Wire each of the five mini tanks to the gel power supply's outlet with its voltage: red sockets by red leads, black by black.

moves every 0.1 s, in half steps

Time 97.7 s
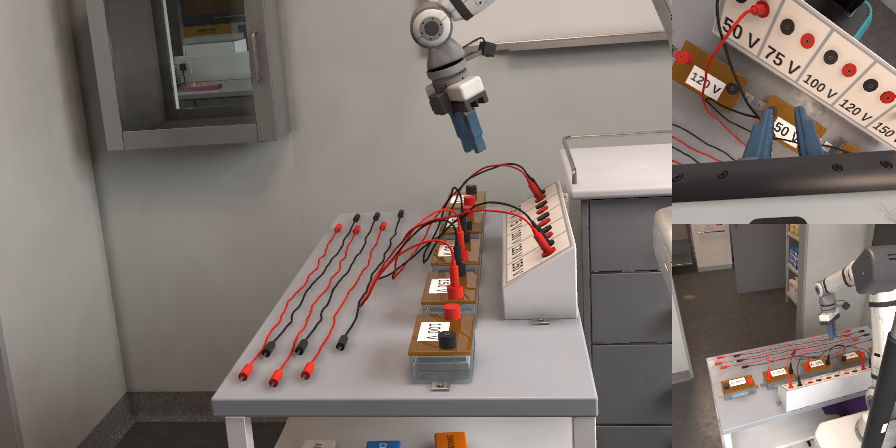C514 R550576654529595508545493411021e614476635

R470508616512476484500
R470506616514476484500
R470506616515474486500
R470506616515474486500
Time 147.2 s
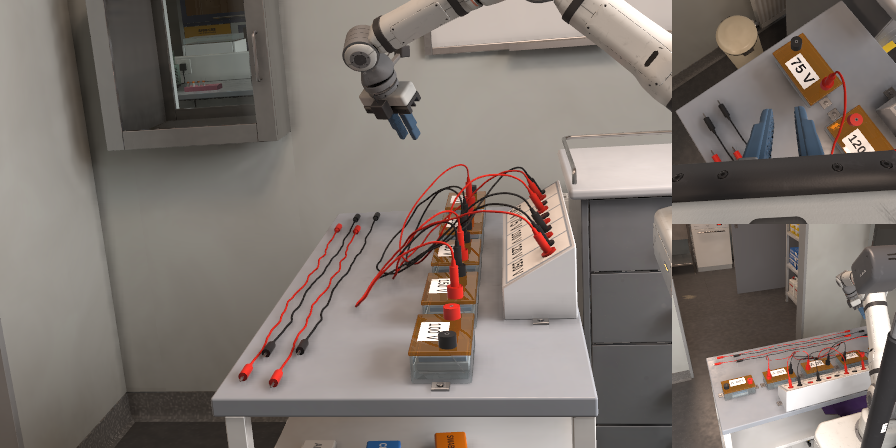C514 R526580728539581544577498436021e584502662

R444524577520468488500
R447532572520466488500
R451546565520466490500
R456558558521466492500
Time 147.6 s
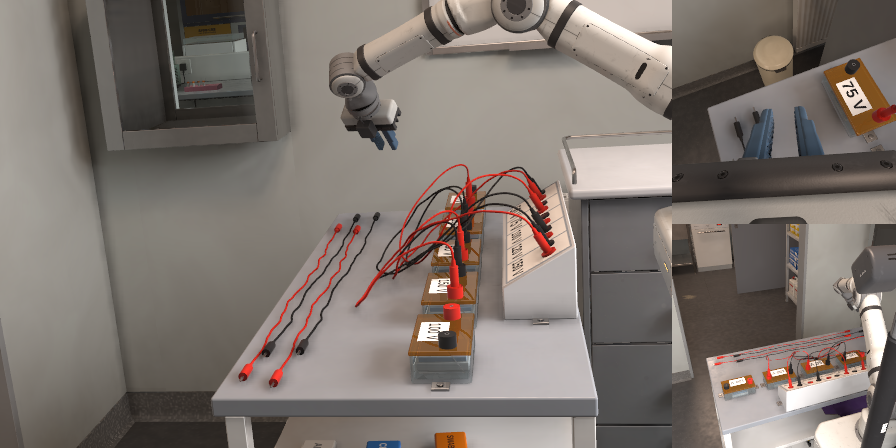C514 R515588743532571562589498455021e576514666

R460572550521466492500
R464584543521466494500
R470596535519470495500
R477600529516474498500
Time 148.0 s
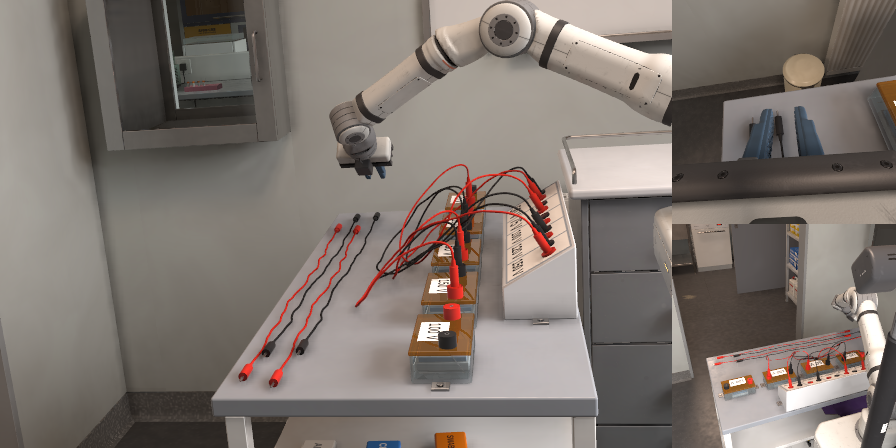C514 R509606752521560577597498476021e570525669

R484588519510482499500
R492566508
R498536501502496501500
hold
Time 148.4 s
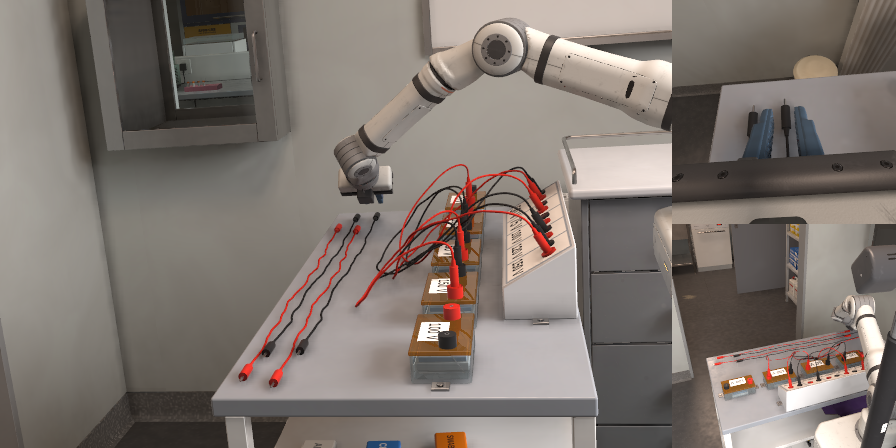C514 R507618753515557581598499482021e567533671

R499500498500500500500
hold
hold
R505512511
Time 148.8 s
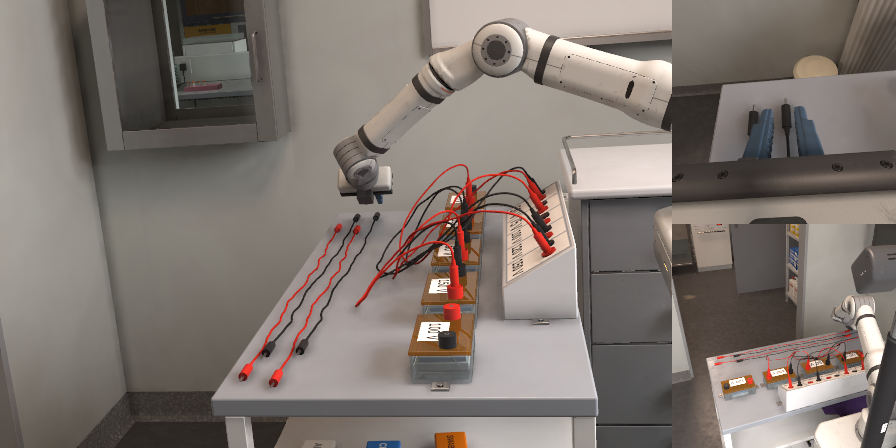C514 R507618753516557580598499482021e567533671

R508524523500502500500
R506538523
R502540516501502502500
R502532508
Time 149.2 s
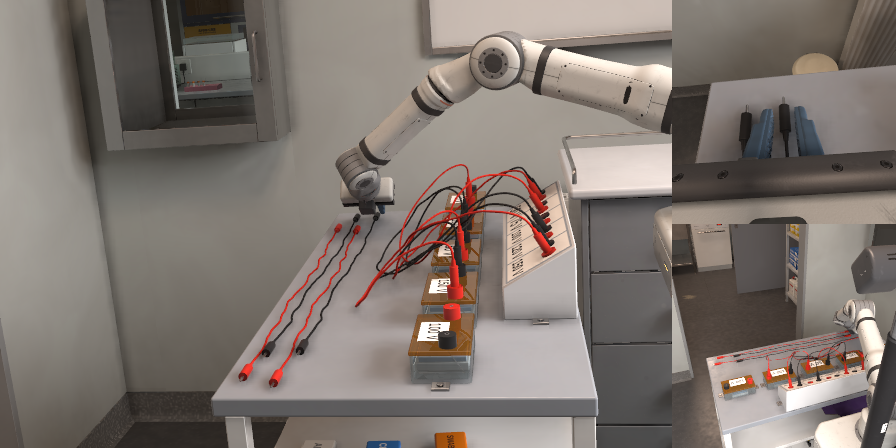C514 R508625757517557580598500480021e566539673

R502522506
hold
R502504499
hold
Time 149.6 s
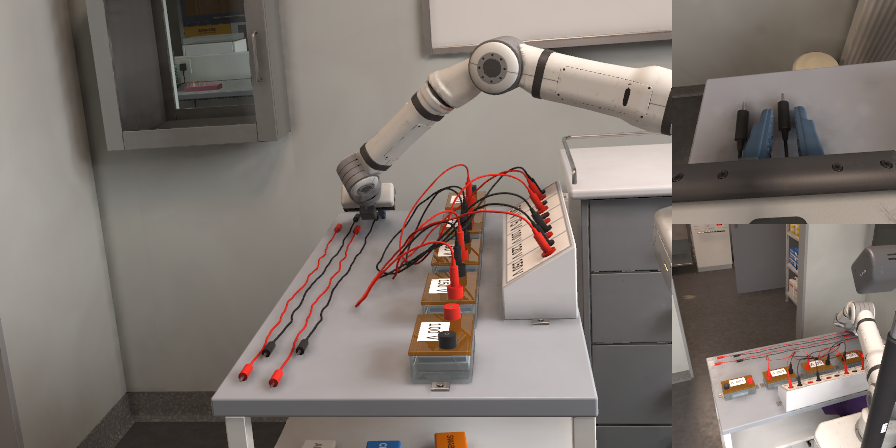C514 R508627758516557580598500480021e566541674

R499500498500500500479
hold
R500500500
hold
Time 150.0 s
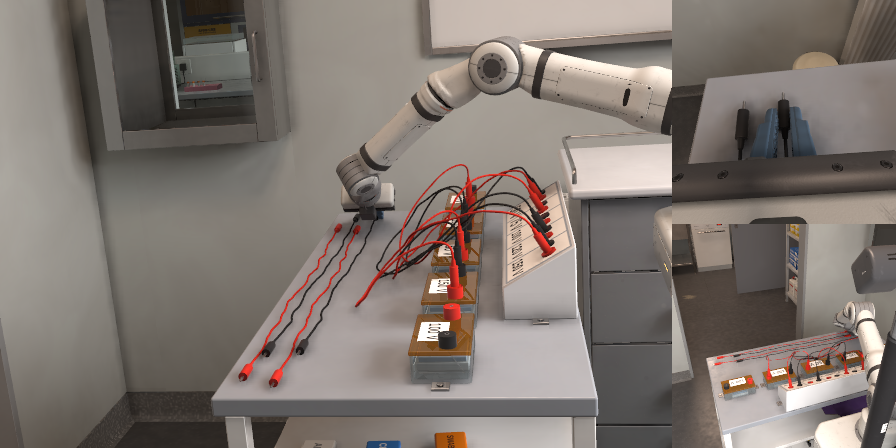C514 R508627758516557580598500480011e566541674

hold
hold
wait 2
R501476496498500501500
R500448492496502501500
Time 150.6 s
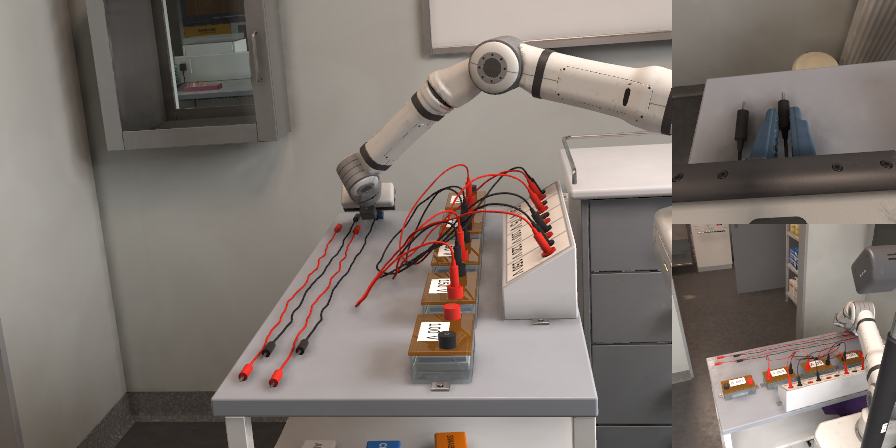C514 R508626758516558580598500480011e566540674

R503422487486504504500
R505412482474508505500
R509412479467510507500
R511420478465512509500
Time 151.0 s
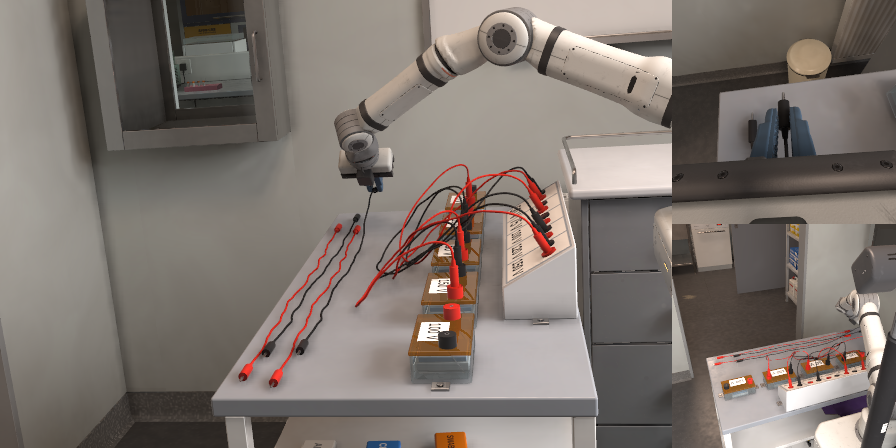C514 R509609754518570569597499475011e571527673

R513430480466512511500
R519438485464512512500
R528446488464512512500
R535454491464512512500
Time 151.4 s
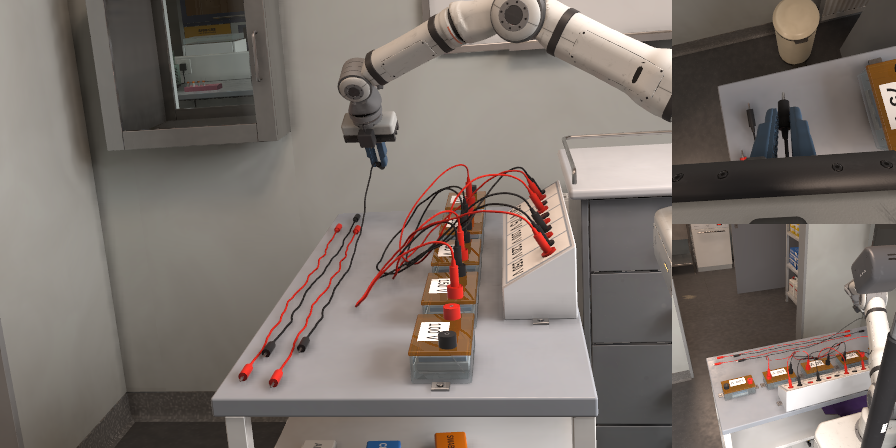C514 R513596751517586548594500467011e578518675

R542462493466512513500
R548468495466512513500
R555474497467512515500
R560478500467512515500
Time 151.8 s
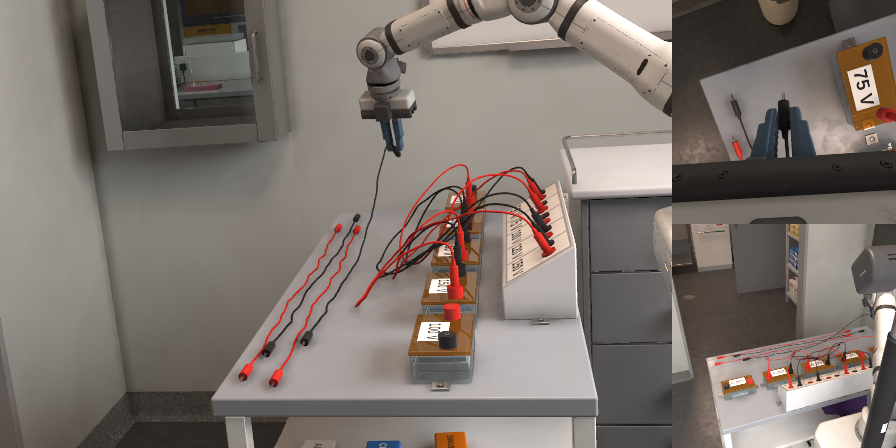C514 R522589750511596524591500459011e587511679

R565484501467512515500
R567486502467512517500
R570488506467512517500
R570488506468512519500
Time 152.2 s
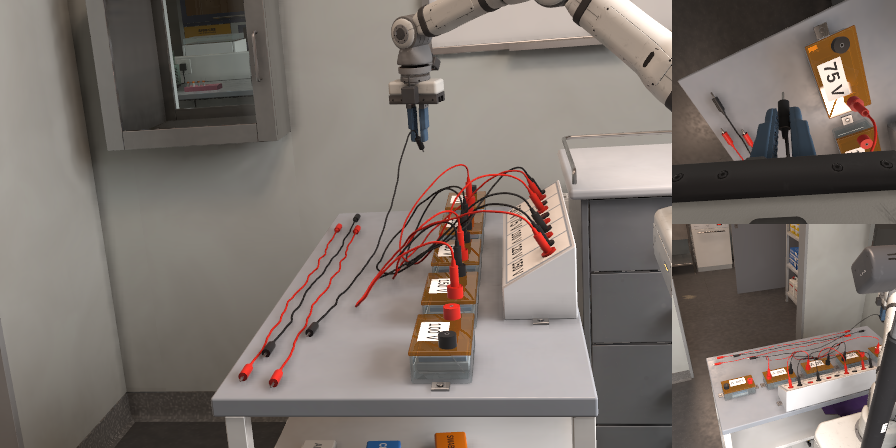C514 R536586750500600500587500451011e598505684

R568490506468510519500
R568494504468510519500
R564496505470512519500
R561502504470512521500
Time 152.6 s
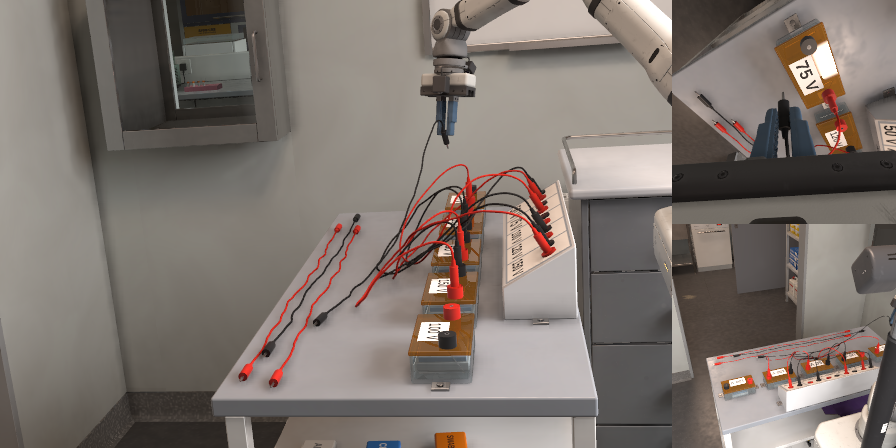C514 R550585752486597478583500444011e609502690

R555512504471512522500
R547528504471512522500
R534552503473510522500
R523572502476508519500
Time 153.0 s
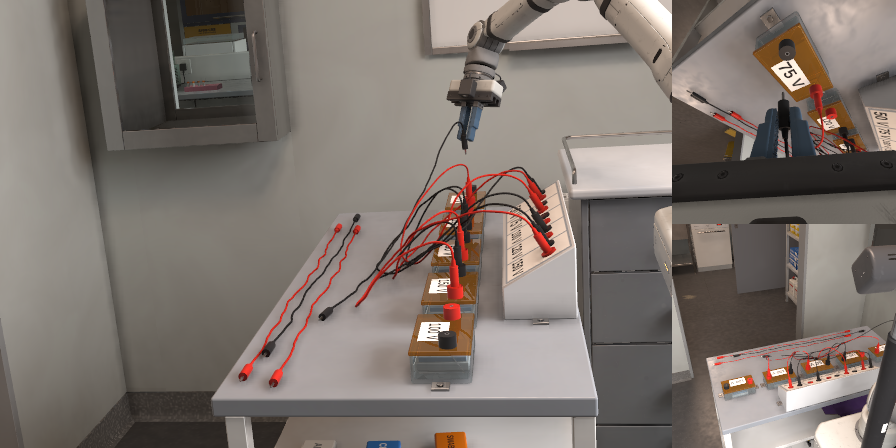C514 R560590752468586461578500437011e616505697

R515576500485506512500
R506564500493504506500
R501534498
R500512500500500500500
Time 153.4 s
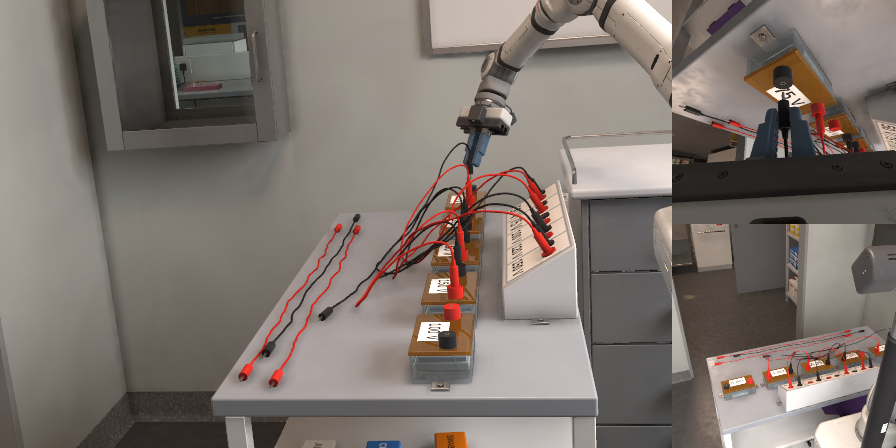C514 R561603752462581456576500435011e617511703

R502500499
hold
hold
hold
hold
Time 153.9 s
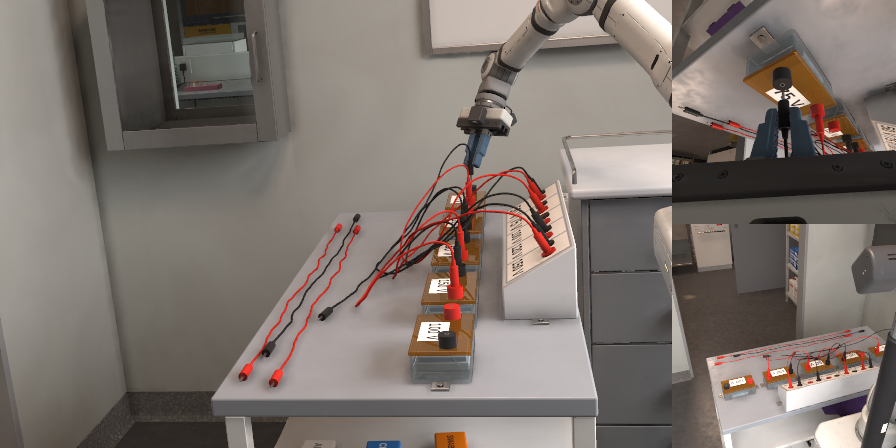C514 R562603752462581456576500435011e617511703

R500508500
R498514501
R498518501
R500518500
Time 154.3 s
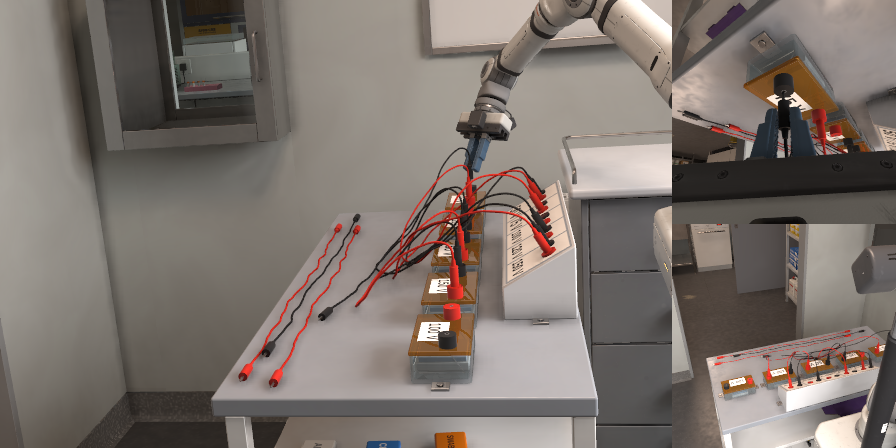C514 R561606752462581456576500435011e617513704

R502518499
R500518500
R500518500
R500518500
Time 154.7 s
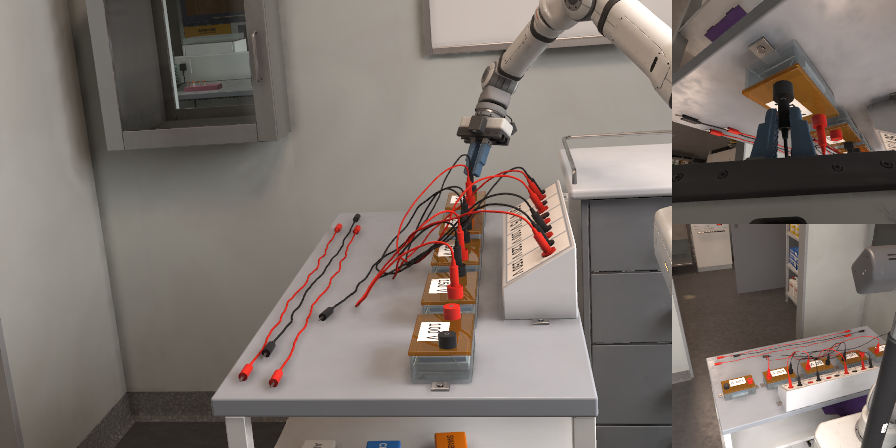C514 R561608752462581455576500435011e617514705

R500522500
R500524500
hold
hold
hold
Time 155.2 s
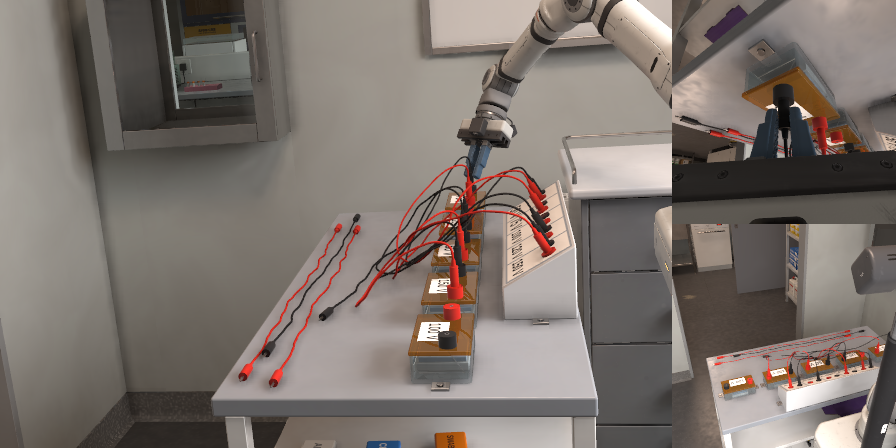C514 R561609752461581455576500435011e616515705

R500512500
R500508500501500498510
R500506500
hold
hold
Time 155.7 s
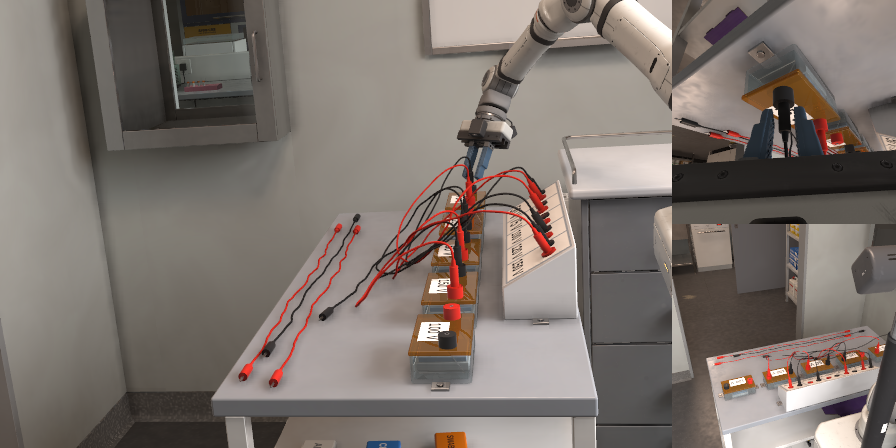C514 R561610752462581455576500435021e616515705

hold
hold
hold
R506478509
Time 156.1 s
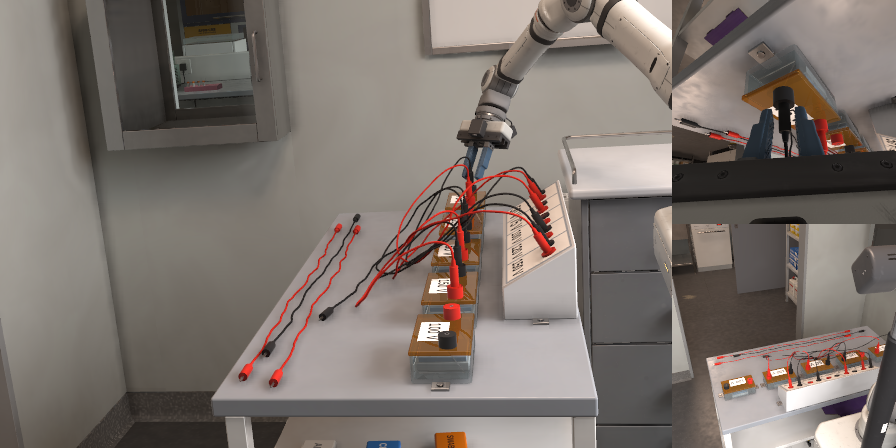C514 R561610752462581456576500435021e616515705

R512452513501504498500
R510424508505512495500
R500408494508522492500
R488408480511528489500
